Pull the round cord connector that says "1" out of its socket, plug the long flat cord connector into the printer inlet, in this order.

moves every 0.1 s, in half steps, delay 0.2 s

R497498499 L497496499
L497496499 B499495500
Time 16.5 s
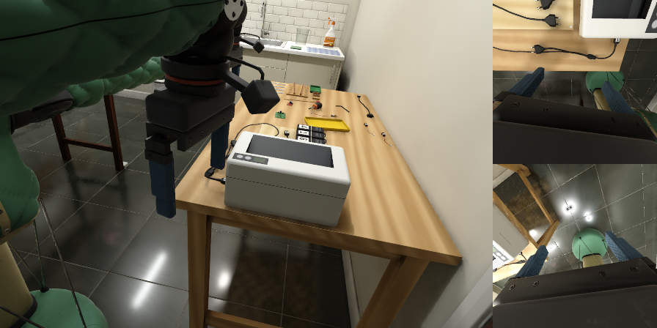C530 R491554326500600500460500408110e422516221 L492563452500600500460500408110e428563545

B495484500
B491470500
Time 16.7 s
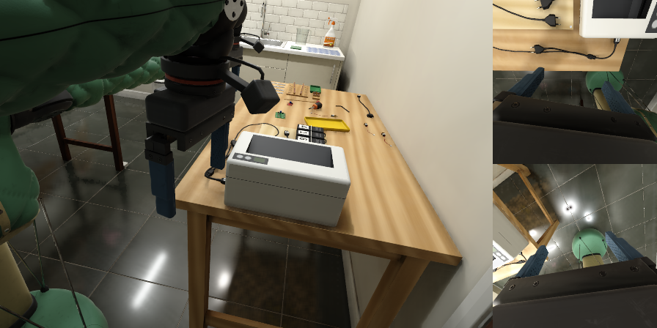C530 R491555326500600500460500408110e422516221 L492563452500600500460500408110e428563545

B488457500
B486448501
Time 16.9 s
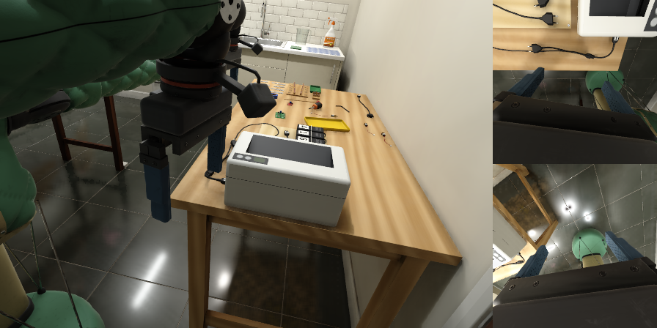C530 R488555323499600499460499408110e420516218 L490564450499600499460499408110e427563543

B485445501
B485449500
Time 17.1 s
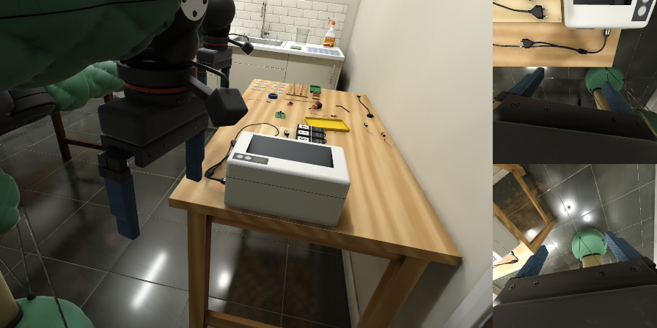C530 R481554315500600500460500409110e413516211 L483563441500600500460500408110e422563536

B488458500
B492471500
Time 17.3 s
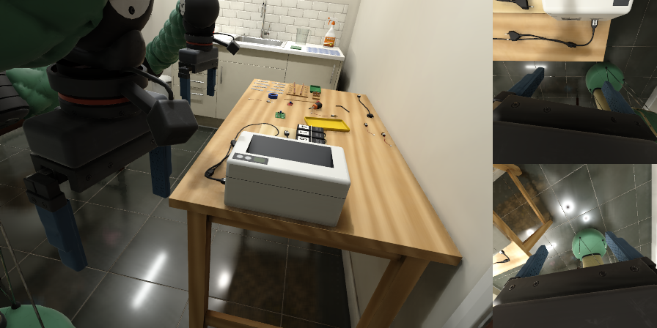C530 R473554304500600500460500408110e406516202 L475562431500600500460500408110e414563527

hold
hold
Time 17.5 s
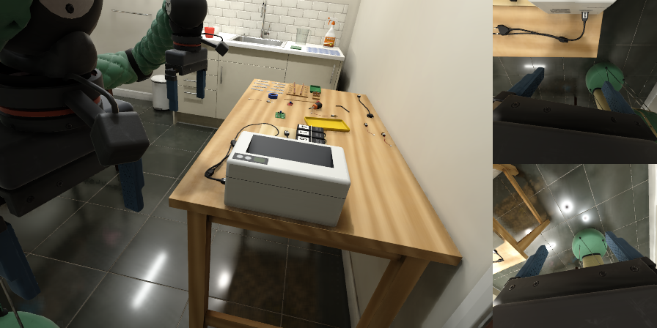C530 R468554299500600500460500408110e401516196 L470563426500600500460500408110e407563520

hold
hold
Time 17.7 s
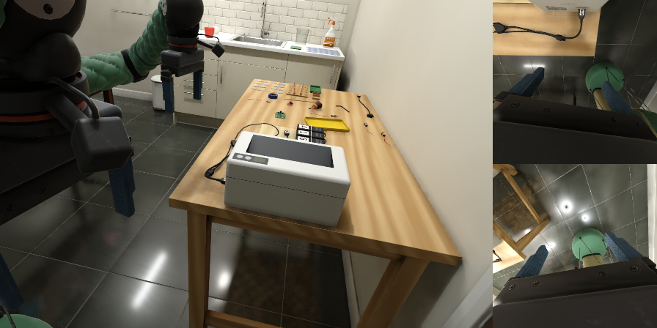C530 R467554298500600500460500408110e400516194 L469563424500600500460500408110e404564517

hold
R491494492
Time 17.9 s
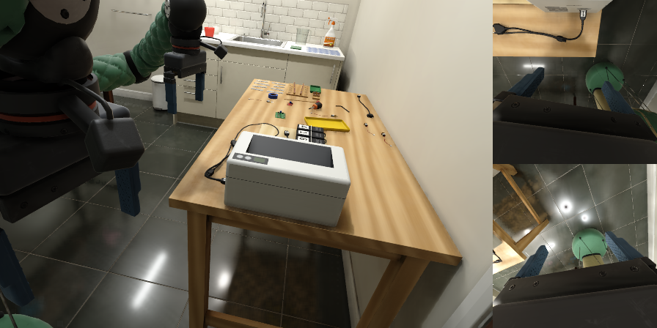C530 R468555299499600500460499408110e399516194 L470564425500600499460499408110e405564517

hold
hold
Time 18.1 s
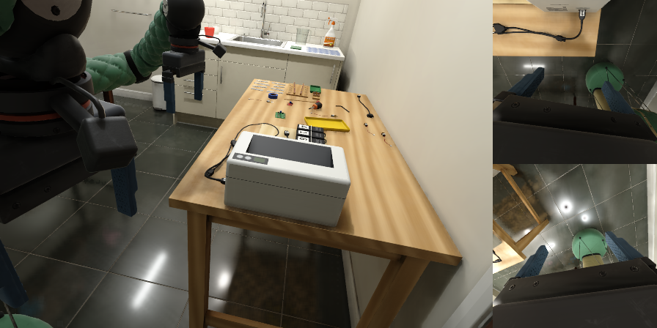C530 R467554298500600500460500408110e399516193 L469563424500600500460500408110e405563517

hold
hold
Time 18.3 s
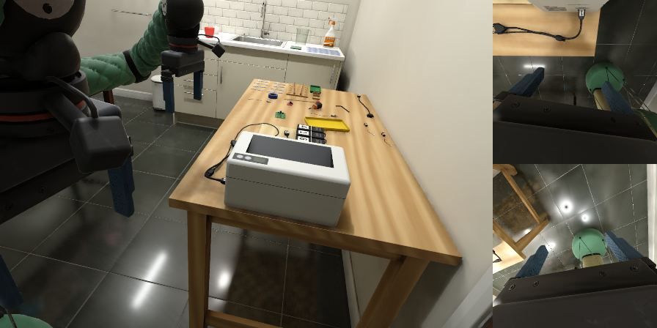C530 R467554298500600500460500408110e399516193 L469563424500600500460500408110e405563517

hold
L502510495498498494491
